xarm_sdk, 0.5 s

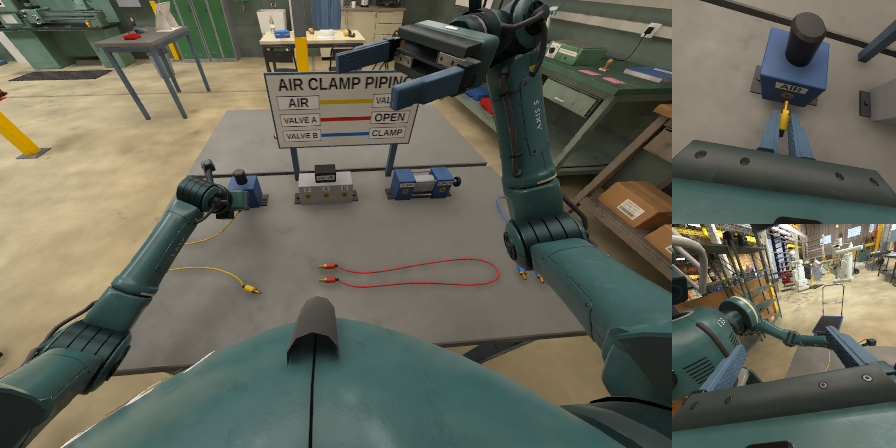R 395 -64 1296, -37 92 -11, 93 38 3, 110. L 612 247 913, 64 -1 -77, 0 -100 1, 13. Base. Head -4 48. Camera 108 -6 1373, 67 -5 -74, -7 -100 0
right.set_servo_cartesian([394.6, -64.5, 1296.5, 165.5, -83.5, 126.6])
right.set_gripper_position(850)
left.set_servo_cartesian([612.3, 246.7, 913.1, 179.2, -40.1, 0.2])
left.set_gripper_position(97)
base.move(0.0, 0.0, 0.0)
head.move(-4.0, 48.1)

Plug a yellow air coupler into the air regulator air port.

right.set_servo_cartesian([394.6, -64.6, 1296.5, 165.5, -83.5, 126.6])
left.set_servo_cartesian([624.9, 246.8, 911.5, 179.2, -39.3, 0.4])
left.set_gripper_position(0)
base.move(-0.1, -0.1, 0.0)
head.move(-3.9, 47.9)
